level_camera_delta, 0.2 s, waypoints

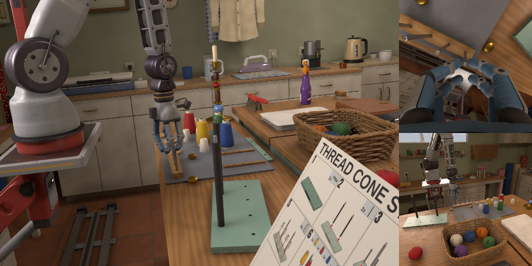R -121 349 1098, 0 100 0, 59 0 -81, 10, tips 18 -14 145, 18 12 145, -18 12 145, -18 -13 145. Base. Camera 458, -2 27 96, 100 8 0

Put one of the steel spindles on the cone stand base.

R500512501500500500508t500497501i500505502m500504502r500495502
